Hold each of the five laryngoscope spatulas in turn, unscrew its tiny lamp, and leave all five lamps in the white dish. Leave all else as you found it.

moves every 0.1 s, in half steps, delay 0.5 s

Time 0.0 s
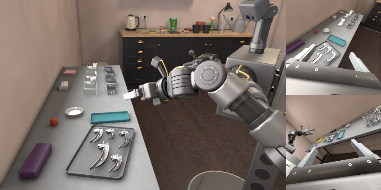C524 R562592553425507435441537572110e662618624 L502575419444550567581514557110e587568339

hold
R500496500 L500496500
R500488500e500488500 L500488500e500488500
R500476500e500476500 L500476500e500476500
R500464500e501464498 L500464500e500464500
R500454500e500456500 L502454501e500456500
R500444500e497448503 L500444500e498448499
R500442500e496446505 L500442500e498446499
R500448500e497450503 L500448500e498450499
R500452500e499454502 L500452500e500454500
R500456500e501456498 L500456500e500458500
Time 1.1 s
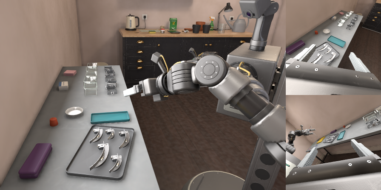C524 R562587553425507435441537572110e662614624 L502571419444550567581514557110e586564339

R500456500e503456499 L500456500e500456500
R500454500e503454499 L502456501e500454500
R502450501e500452500 L500450500e500450500
R502454501e500454500 L500452500e500452500
R500456500e500456500 L500456500e500456500
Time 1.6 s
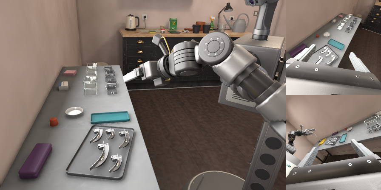C524 R562573553425507435441538572110e661599624 L502557419444550567581514557110e586549339

R500458500e500456500 L500458500e500456500
R500456500e500456500 L500458500e500456500
R500456500e500456500 L500456500e500456500
R500456500e500456500 L502454501e500456500
R500456500e500456500 L500456500e500456500
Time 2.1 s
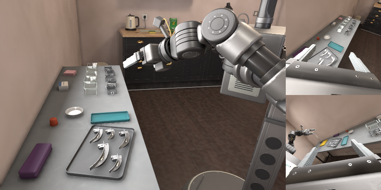C524 R562563553425507435441537572110e661590624 L502546419444550567581514557110e586540339

R500458500e501458498 L500458500e500458500
R500464500e506462496 L500464500e502460501
R500474500e506470496 L500474500e504468499
R500488500e505484497 L500488500
hold
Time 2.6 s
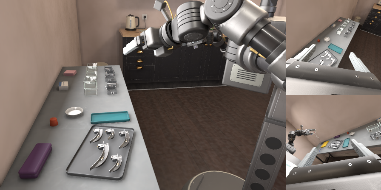C524 R562552553425507435441537572110e661579624 L502535419444550567581514557110e586529339

hold
hold
L499500502501500498500
L493506502504496493500
L484518503509492484500e478506501
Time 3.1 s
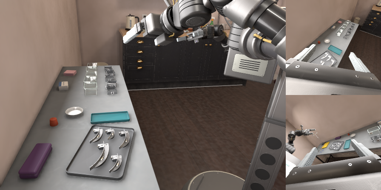C524 R562544553425507435441537572110e662571623 L502528419444550567581514557110e587520339

L472532508513486473500e460506506
L463544511517482461500e444506504
L455560515520476452500e436504508
L451574520522470442500e423504514
L450590523520464433500e411504519
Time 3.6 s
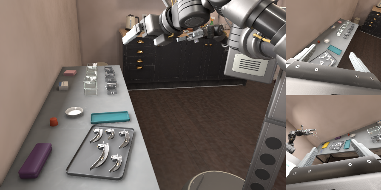C524 R562544553425507435441537572110e662571623 L501530420445550567580508560110e585521339

L449604525516458427500e401504526
L451620526511450423500e394504532
L458630524503444423500e391504542
L468636519496440425500e394500547
L477640513486436428500e394496559
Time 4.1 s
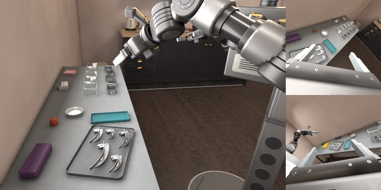C524 R562544553425507435441537572110e662571624 L491543423454559566563470572110e572522340

L484640503479432432500
L489632490469430441500
Re500498500 L492622474461428451500e407492576
L492604461455428464500e415486579
L490582448451430475500e425480580
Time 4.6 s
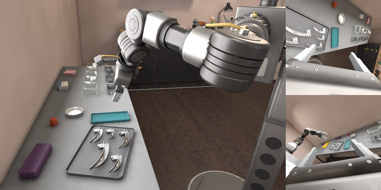C524 R562544553425507435441537572110e662571624 L481575429473581552496445583110e547523349

L490566442450436485500e432486576
Re498500499 L485546438453442497500e443486576
L480532439454448504500e451484570
L477516442459456509500e459484564
L477504450464464513500e466490558
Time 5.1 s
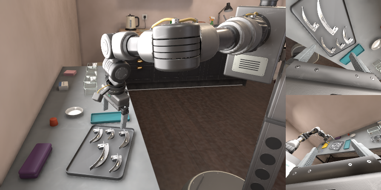C524 R562544553425507435441537572110e662571624 L478605424492599515429484569110e523521367

L480498458470470513500e473492548
L485496468477478511500e481490538
L489496477487486508500
L493496489
L499496497497498501500
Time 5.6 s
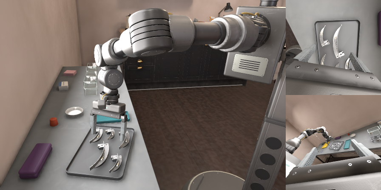C524 R562544553425507435441538572110e662571624 L473614409495596474405504532110e509517384

hold
L500500500
hold
L500504500500500500460
L500516500500502500460
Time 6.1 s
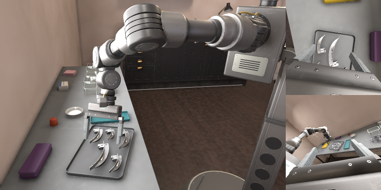C524 R562544553425507435441537572110e662571624 L470613403493591460402500518110e505515392

L500532500500502500460
L500542500500500500460
L500544500500500500460
L499540502500500500460
L502532501500502500460
L502520501500500500469
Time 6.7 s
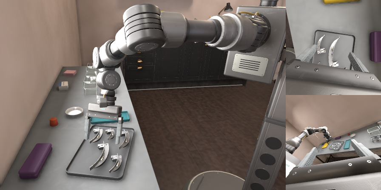C524 R562544553425507435441537572110e662571624 L470615403493591460402500518096e505516392

Re500500500 L500512500e502516494
hold
hold
hold
hold
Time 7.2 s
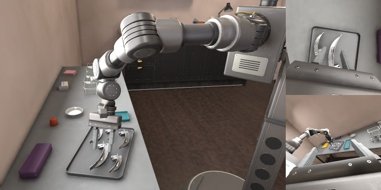C524 R562544553425507435441538572110e662571624 L470625403493591459402500519032e503522396

L504518501499500502500
L504534501
L504540501
L500532500
L499528502e502524501
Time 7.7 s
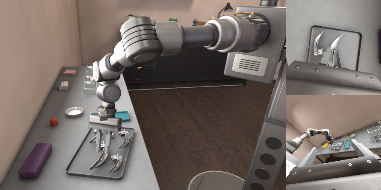C524 R562544553425507435441537572110e662571624 L470626403493591460402500518023e503523395

L500522500
L502514501
L503512499502500501478
hold
hold
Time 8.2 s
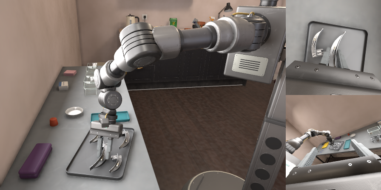C524 R562544553425507435441538572110e662571624 L471633403492591459402500518023e502527397

L500512500501500498500
hold
hold
L498512499
hold
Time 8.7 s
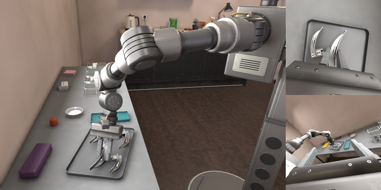C524 R562544553425507435441537572110e662571624 L471634403491591459402499518022e503530397

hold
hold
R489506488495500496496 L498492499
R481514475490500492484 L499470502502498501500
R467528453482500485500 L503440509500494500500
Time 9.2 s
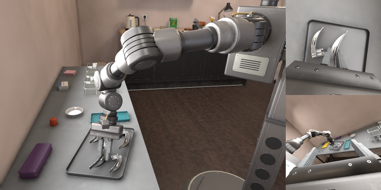C524 R563544553425507435441537572110e662571624 L471634403492591459402500518018e503530397

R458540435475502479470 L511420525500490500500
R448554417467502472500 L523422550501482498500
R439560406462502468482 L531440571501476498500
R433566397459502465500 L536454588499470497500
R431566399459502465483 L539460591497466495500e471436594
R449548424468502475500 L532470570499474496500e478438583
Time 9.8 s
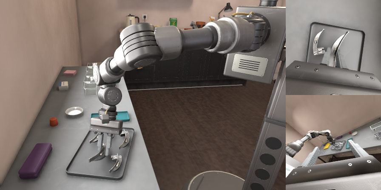C524 R558548547425506434444548568088e658575621 L471627404493591460401499516020e503527395

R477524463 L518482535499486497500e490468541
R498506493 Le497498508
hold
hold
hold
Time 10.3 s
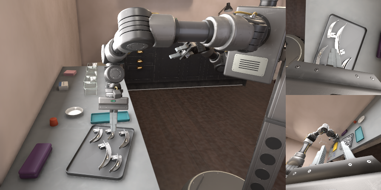C524 R542563523426505433463580548047e639593601 L479614423503591459400501494000e499518405

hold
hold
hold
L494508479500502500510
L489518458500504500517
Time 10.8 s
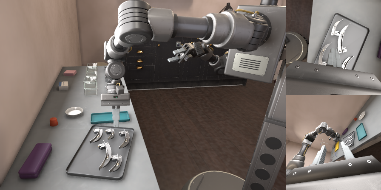C524 R541565521426505433465582545048e637596595 L480613425505591459401502490000e498514411

L482530429501508503500
L478536415501510503523
L480534420501508503500
L484528440499506502500
L490524467
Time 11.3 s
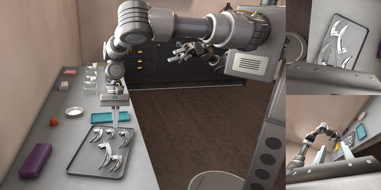C524 R541565521425505433465582545048e637596595 L480614423505591459400502491000e498514410

L495524490
L500520500
L501512503
hold
L500502500
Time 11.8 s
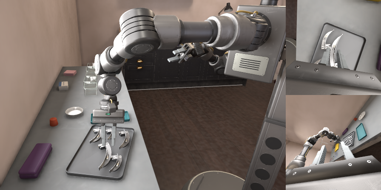C524 R541565521425505434465582545048e637596595 L475621406501591459400500497023e502518399

L500500500
hold
hold
L497510495502502501500
L496518492e505516491
